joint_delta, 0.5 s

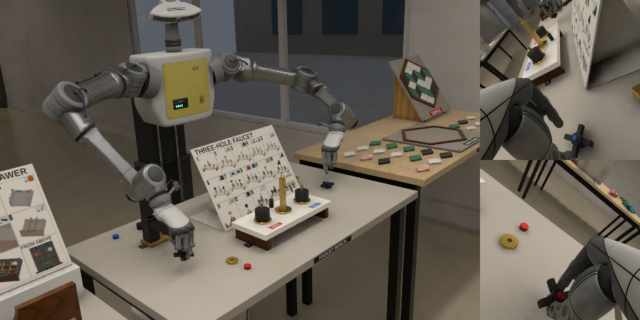R joints 65 76 -110 98 15 -22 97, 638 -431 56, 0 0 -100, 100 4 0, 6, tips 16 34 134, 17 65 135, 7 48 69, -11 45 61. L joints 31 73 -52 86 -64 49 109, 543 358 82, 0 0 -100, -37 93 0, 22, tips 14 -24 134, 16 -78 136, 7 -47 80, -11 -44 71. Torso joints 806. Base. Camera 1692 -1122 717, -72 63 -30, 67 74 -6

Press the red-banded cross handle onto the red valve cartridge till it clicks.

R691516397614638495371494t505538482i508461478m500500499r500500499 L500499500499500500499499t501500500i500500500m500500500r500500500 T501 B500500500
